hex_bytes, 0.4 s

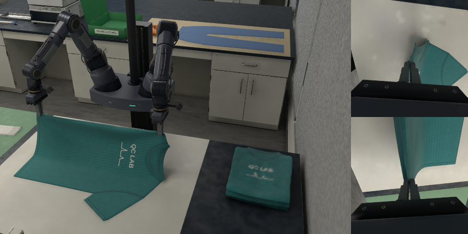R -676 925 1507, -2 100 -5, -26 -5 -96, 4. L -65 926 1344, -1 100 -5, -26 -5 -96, 3. Base. Camera 1128, 0 53 85, 100 0 0

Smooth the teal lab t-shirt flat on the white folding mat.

804643949752819800FD87F86589467517E9801FEC800800800
